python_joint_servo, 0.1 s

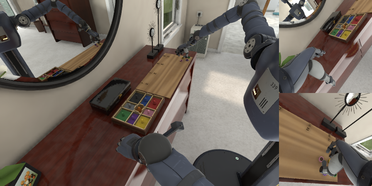R joints 16 108 -61 85 104 -14 16, 365 -711 824, 1 1 -100, 85 -53 0, 17, tips 17 24 106, 17 69 107, 6 44 74, -10 40 66, -21 39 59. L joints 101 63 -101 109 -90 51 -173, 539 225 951, 0 0 -100, -77 64 0, 96, tips 15 12 123, 21 -106 124, 4 -106 125, -13 -107 122, -28 -104 102. Torso joints 628. Base. Camera 443 475 1461, 19 -73 -65, -98 -18 -9
right.servo_j([0.287, 1.877, -1.067, 1.486, 1.821, -0.236, 0.287])
right.gripper.move(0.017)
right.move_thumb(0.017, 0.024, 0.106)
right.move_index(0.017, 0.069, 0.107)
right.move_middle(0.006, 0.044, 0.074)
right.move_ring(-0.010, 0.040, 0.066)
right.move_little(-0.021, 0.039, 0.059)
left.servo_j([1.765, 1.097, -1.755, 1.898, -1.569, 0.890, -3.016])
left.gripper.move(0.096)
left.move_thumb(0.015, 0.012, 0.123)
left.move_index(0.021, -0.106, 0.124)
left.move_middle(0.004, -0.106, 0.125)
left.move_ring(-0.013, -0.107, 0.122)
left.move_little(-0.028, -0.104, 0.102)
torso.move(0.628)
base.move(0.000, 0.000, 0.000)

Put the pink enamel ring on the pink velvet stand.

right.servo_j([0.291, 1.876, -1.076, 1.475, 1.831, -0.237, 0.285])
right.gripper.move(0.018)
right.move_ring(-0.010, 0.041, 0.065)
right.move_little(-0.022, 0.040, 0.059)
